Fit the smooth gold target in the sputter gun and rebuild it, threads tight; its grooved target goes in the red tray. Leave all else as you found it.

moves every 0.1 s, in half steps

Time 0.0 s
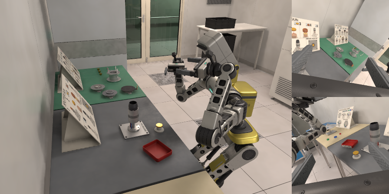C526 R548625581480507402402505520110e575692640 L546585507419507558556479580110e567639438

hold
R500496500 L500496500
R500486500e500486500 L500486500e500486500
R500474500e502474499 L500474500e500474500
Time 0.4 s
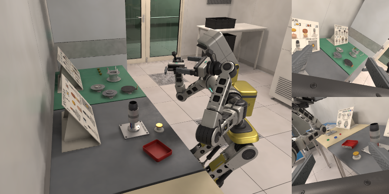C526 R548623581480507402402505520110e574690641 L546583507419507558556479580110e567637438

R500462500e502462499 L500462500e500462500
R500452500e498454501 L500454500e500454500
R500444500e490444506 L500444500e498444501
R500450500e493450504 L500450500e499450502
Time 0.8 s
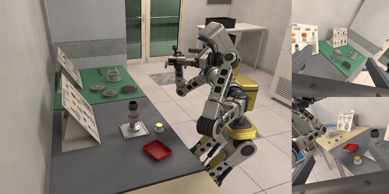C526 R548612581480507402402505520110e574680641 L546572507419507558556479580110e567627438

R500460500e500460500 L500460500e500460500
R500462500e502462499 L500462500e501462498
R500460500e502460499 L500460500e500460500
R500456500e500458500 L500456500e500456500
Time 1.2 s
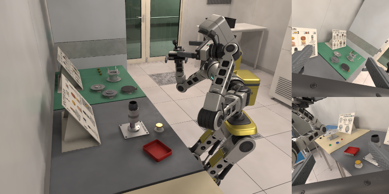C526 R548603581480507402402505520110e574671641 L546564507419507558556479580110e567618438

R500458500e500458500 L500458500e500458500
R500458500e500458500 L500458500e500458500
R500460500e502460499 L500460500e500460500
R500458500e500458500 L500458500e500458500
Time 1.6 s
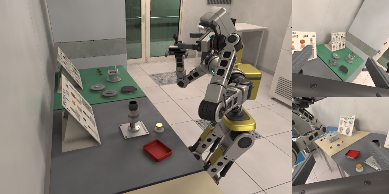C526 R548594581480507402402505520110e574662641 L546554507419507558556479580110e567609438

R500460500e500460500 L500460500e500460500
R500466500e505464497 L500466500e501464498
R500478500e510476494 L500476500e503476497
R500490500e507490496
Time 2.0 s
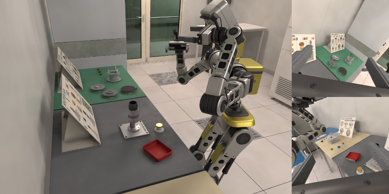C526 R548588581480507402402505520110e575654641 L546548507419507558556479580110e567601438

hold
hold
hold
hold
B501500501
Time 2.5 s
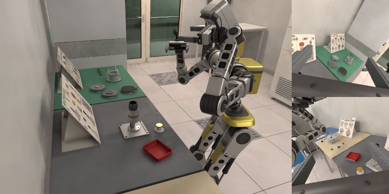C526 R548588581480507402402505520110e575654640 L546548507419507558556479580110e567601438

B509500511
B523501528
L495502496 B537501545
R493502496 B546502555
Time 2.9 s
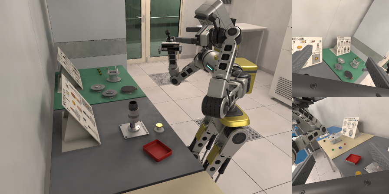C526 R534588572490507401401505511110e559654636 L540548499414507550548479585110e567601433

B546502556
B539502548
B526501532
hold
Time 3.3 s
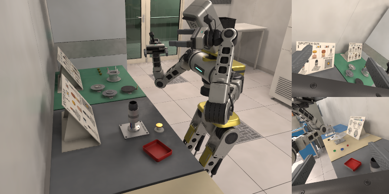C526 R517588559502507400400506498110e531654623 L531548486408507539537478590110e567601424

L504498505
hold
hold
hold
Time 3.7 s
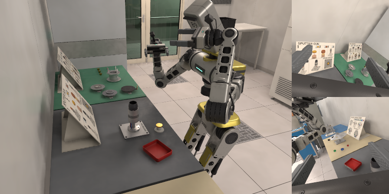C526 R518588559502507400400505499110e531654623 L532548487408507540537479590110e568601424

hold
L502498501
hold
hold
hold
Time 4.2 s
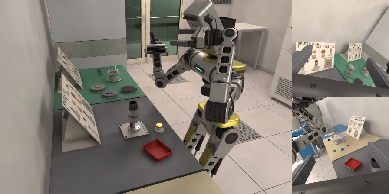C526 R518588559502507400400505499110e531654623 L532548487408507540537479590110e567601424

R495506493503502499500 L496514495499498497500
R488516485508506497500 L488532489497496492500
R477528470516512495500 L476556481495492484500
R470538459522516493500 L468578474492490477500
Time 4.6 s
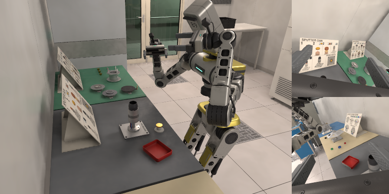C526 R515591556497513401400507504110e531653624 L529555485408513537533478592110e569605423

R464544452526518493500 L463592467492488473500
R464548449529520493500 L462598464491488470500
R461550450529522493500 L461600466491488470500
R461550450527522492500e469474486 L461598466490486472500e523538499
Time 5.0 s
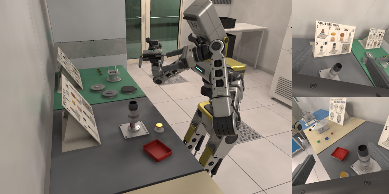C526 R507601545485533407403511520110e526648626 L521575478410535527521479596110e576614421

R461550450529522493500e466474475 L462598464490486472500
R461548450529522493500 L462600464491486470500
R463548451529522493500 L462600464491486470500
R462548453528522490500 L464598465490488472500
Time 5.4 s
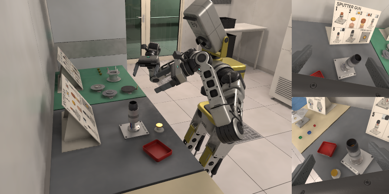C526 R499612534474553419408511537110e519642620 L512597471418555515506484598110e581621421

R462548453528522490500 L464598465490488472500
R463548451529522493500 L464596465490486472500
R464548452529520493500 L466596466491486470500
R465546454529520493500 L466596466491486470500
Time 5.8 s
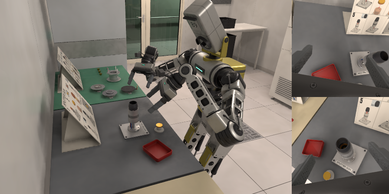C526 R491623524467571437415507553110e512636608 L504618463431572502494491599110e581625422

R466544457526520493500 L468592467492488473500
R470540459523518494500 L471582469492488477500
R479530471519514494500e487472461 L480560478493492483500
R487518482511508497500e488472485 L487538486497494489500
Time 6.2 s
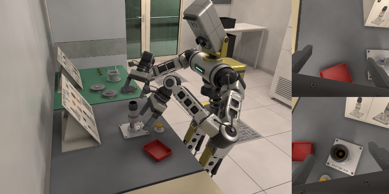C526 R484631515464582456423501564110e508631597 L498636457445583492485499599110e578629424

R495508493505504498500 L494516494498498495500
R498502499 L498504499
L500500500500500500500
hold
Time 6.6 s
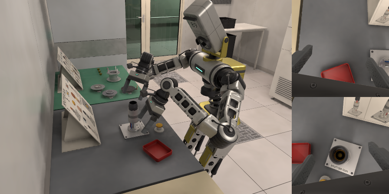C526 R483632515464583459425500566110e507628596 L497638456447584491484500599110e577629425

R501500498499500502466 L500500500497504501500
R503502495 L500500500481528497500
R506504489 L500500500465556493500
R507514488 L500498500456568493500
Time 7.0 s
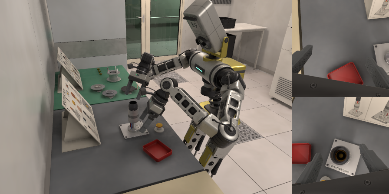C526 R484633513463583458425499566076e507629595 L497638456447584491505514599110e578627424

R505526487 L500498500456570493500
R504536493 L499500502456572493500
R502542496 L500500500456572493500
R500542500 L500500500456570493500
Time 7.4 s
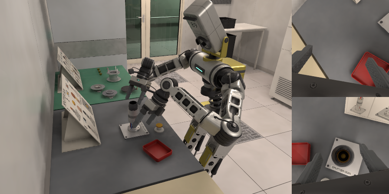C526 R485640512463583458425499566076e509632596 L497638456446584492554542573110e579623422

R500540500 L500500500455570492500
R500528500 L500500500455570492500
R500518500 L502500501457570491500
R500508500 L500498500457570491500
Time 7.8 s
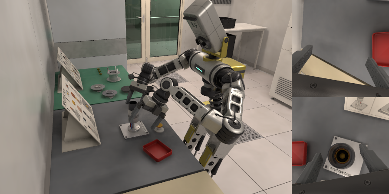C526 R485646512463583458425499566076e510636597 L497638456447584491582554519110e580619421

R500504500501498498460 L500500500456570493500
R500502500501500498460 L500500500455570492500
R500500500500500500460 L500500500455570492500
R500498500500500500490 L500500500456570493500
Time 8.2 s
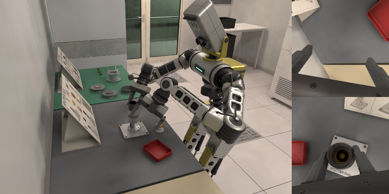C526 R485647512464583458424500565050e510636597 L497638456447584491579545458110e580616420

R500498500500500500490 L500500500456572493500
R500498500500500500490 L500498500456572493500
L500500500455570492500
R500492500 L500500500455570492500
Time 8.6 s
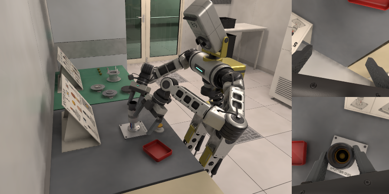C526 R485647512464583458424500565051e510636597 L497638456446584491545519413110e581614419

R500484500 L500500500459566492500
R500474500 L501500498475540496500
R500468500 L500500500492514498500
R502472501 L500500500498502499500
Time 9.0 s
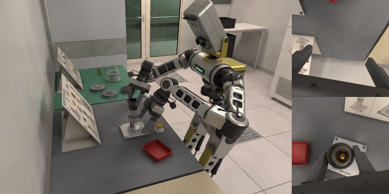C526 R485642512464583458424500565051e509633596 L497638456447584492515500401110e581613419

R502480501 L500500500
R500488500
hold
hold
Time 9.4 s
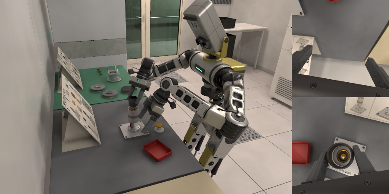C526 R485639512464583458424500565051e508632596 L497638456447584491516499401110e581613419

R497500514500502500500 L498502512499504497496
R495500531500506500500 L495502527499510493492
R491502556498510499500 L488504548498516487500
R488508575500512500500 L484506564496522482496
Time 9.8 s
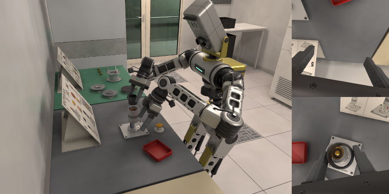C526 R484639518462583460427500569051e509633601 L496639462451587494509498400102e576613421

R485520585500514500500e520522569 L482508577496526478500
R485536585500516500500 L481506578496528478496
R486556578500518500500 L483508579494530477500
R488568570500518500500 L483508579494530477496
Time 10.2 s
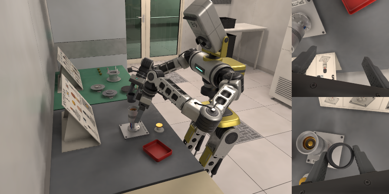C526 R481647536457583464436500577051e515638617 L493640478465594499487494401094e559612430

R488576566500518500500 L482506581496530478500
R490580562500518500500 L483506579496530478496
R491582561500516500500 L483506579496528478500e440466563
R491582556500516500500 L482506577496528478500e445462566
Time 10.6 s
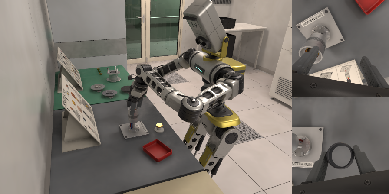C526 R478664550453583470446500584051e526643631 L489642496483598502464495407086e545608444

R492576550500514500500 L483506575495528479500e448466572
R493564539500512500500 L485512571497526480500e458474571
R496546525500508500500 L487518554497520485500e468484560
R499532511 L491526534498514490497
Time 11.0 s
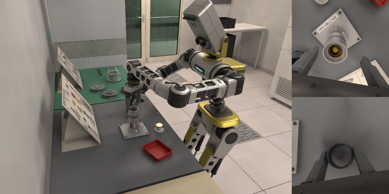C526 R477678559451583474454500589051e533646638 L486644511498600500447499415086e536602459

R501520503 L496540516500508496497
R500508500 L497546505
R500502500 L500546500
L502542501
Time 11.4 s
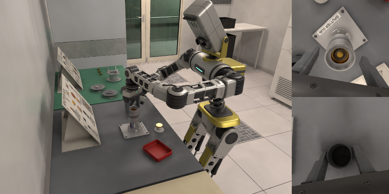C526 R477681559451583474454500589051e534647638 L485653513500600500444500417083e535607461

L500532500
R500500500 L500520500
L500510500
hold
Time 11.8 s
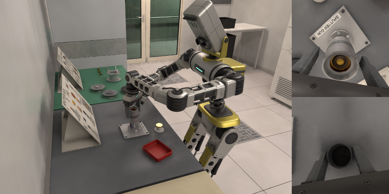C526 R477681559451583474454500589051e534647638 L485659513500600500444500417083e535609461

hold
hold
R500500500500500500526
L500498500
hold
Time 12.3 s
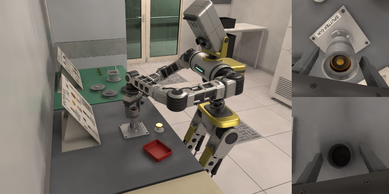C526 R477681559451583474454500589077e534647638 L485659513500600500444500417083e535609461

hold
L500500500500500500460
L500500500500500500460
L500500500500500500460
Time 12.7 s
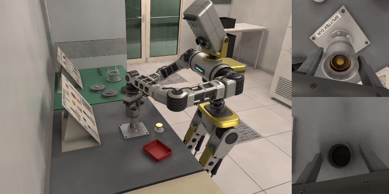C526 R477681559451583474454500589077e534647638 L485658513500600500444500417057e535609461

L500500500500500500460
L500500500500492500490
R500492500 L500500500500454500490
R499478502500502500500 L500500500500412500490
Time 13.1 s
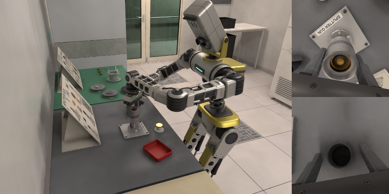C526 R477680559451583474454500589077e534647638 L485658513500600500456500410058e535609461

R497460505498504499500 L500500500500392500500
R494446515496508498500 L500500500500388500500
R490438531493516496500 L500500500500390500500
R485436542488522493500 L500500500500390500500
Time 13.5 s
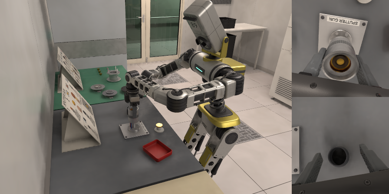C526 R476670563450583475460503592077e532643640 L485658513500600500535500406058e535610461

R482438543486528493500 L500500500500390500500
R484442535484530492500 L500500500500390500500
R486448522484532492500 L500500500500390500500
R490454511484532492500 L500500500500390500500e501512503
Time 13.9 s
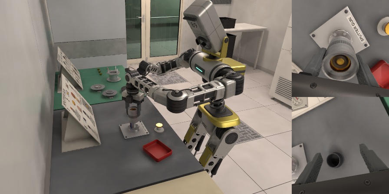C526 R473657570450583477482516597077e531639642 L485658513500600500593500462058e535611462

R490456502484532492500 L500500500500390500500
R490456502484532492500 L500500500500390500500
R490456502484532492500 L500500500500390500500
R492458503484532492500 L500500500502390501500
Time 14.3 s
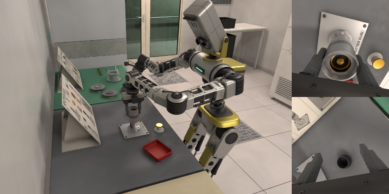C526 R471647571449584479507529596077e526638638 L485658513500600500591500542058e535613462

R493458501484530492500 L500500500502390501500
R493462501486528493500e478482486 L500500500500390500500e502516505
R493472501491520495500e482476495 L500500500500390500500
R495482502495514497500e488480501 L500500500500390500500
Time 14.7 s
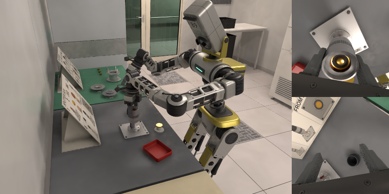C526 R469639571450584480527537589077e522635635 L485658513500600500531500595058e536616463

R499492502 L500500500500388500500e501498498
L500500500500388500500
R500500500 L500500500500390500500
L500500500500390500500
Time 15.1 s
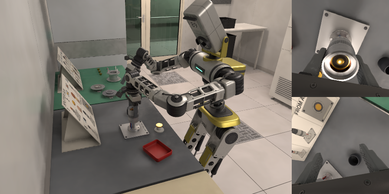C526 R469638571449584481530538587077e522634635 L485658513500600500450500587058e536617463

L500500500500390500500e500490496
L500500500500390500500
L500500500500390500500
L500500500500390500500
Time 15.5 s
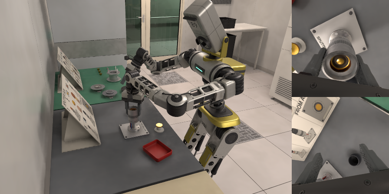C526 R469638571449584481530538587077e522634635 L485658513500600500403500522058e536616463

L500500500500390500500
L500500500500398500500
L500500500500436500500
L500500500500476500500
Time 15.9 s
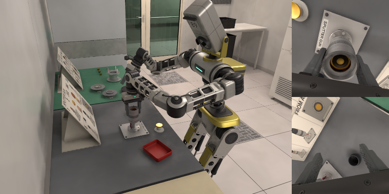C526 R469638571449584481530538588077e522634635 L485658513500600500410500456058e536618464

hold
hold
L500500500500502500513
L500500500500510500500
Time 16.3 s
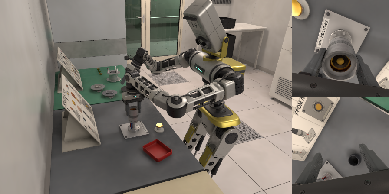C526 R469638571449584481530538588077e522634635 L485658513500600500411500455070e536619464

L500500500500548500500
L500500500500588500500
L500500500500606500500
L499500497500610500500
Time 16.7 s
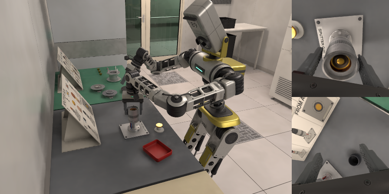C526 R469638571449584481530538588077e522634635 L485658513500600500400500507071e536617463

L498500499500610500500
L500500500500610500500
L502500501500610500500
L500498500500610500500
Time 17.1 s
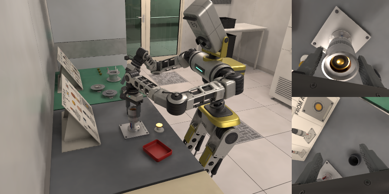C526 R469638571449584481530538588077e522634635 L485658513500600500438500578071e536614462

L500500500500610500500
L500500500500610500500
L500500500500610500500
L500500500500608500500
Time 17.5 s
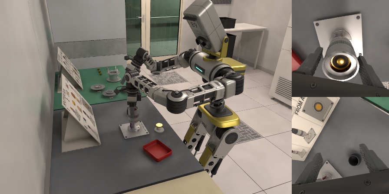C526 R469638571449584481530538588077e522634635 L485658513500600499515501599071e535612462

L500500500502608501500
L500500500500610500500
L500500500500610500500
L499500502500610500500
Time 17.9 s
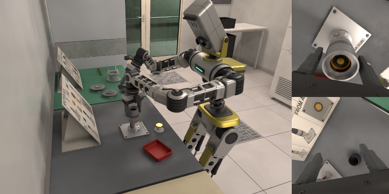C526 R469638571449584481530538588077e522634635 L485658513500600500583500556071e535610461

L500500500500610500500
L500500500500610500500
L500500500500610500500
L500500500500610500500
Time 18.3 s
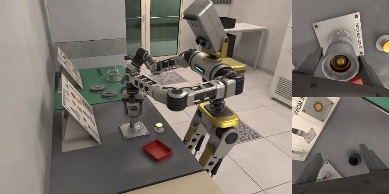C526 R469638571449584481530538588077e522634635 L485658513500600500597500478071e535608461

L500500500500610500500
L500500500500610500500
L501500498500610500500
L501500498500608500500
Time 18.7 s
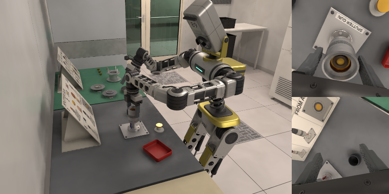C526 R469638571449584481530538588077e522634635 L485658513500600500550500413071e535607461

L500500500500608500500
L500500500500610500500
L500500500500610500500
L498498499500602500500
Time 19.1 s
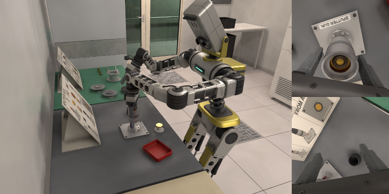C526 R469638571449584481530538588077e522634635 L485658513500600500471500404071e535606460

L498498499500566500500
L499500502500526500460
L502502501500508500460
L500500500500504500460
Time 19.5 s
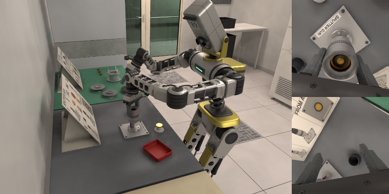C526 R469638571449584481530538588077e522634635 L485658513500600500443500418058e535606461

L500500500500502500490
L500500500500500500490
L500500500500500500490
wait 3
R500500500481532492500e498492504 L500500500500454500500
